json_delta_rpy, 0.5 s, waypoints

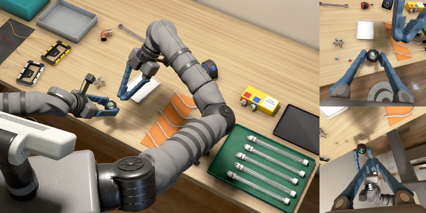R 496 -254 169, -30 55 -78, -87 -49 -1, 0. L 517 -203 91, 36 -60 -71, -86 -52 0, 42. Camera -569 -213 1564, 58 -9 -81, -15 -99 0

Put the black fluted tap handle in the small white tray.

{"right": {"position": {"x": -6.5, "y": -77.3, "z": 15.4}, "rotation": {"roll": -11.8, "pitch": -6.4, "yaw": 1.0}, "grip": 0.32}, "left": {"position": {"x": 82.2, "y": -72.5, "z": -14.1}, "rotation": {"roll": -0.1, "pitch": -0.4, "yaw": 4.8}, "grip": 0.26}}
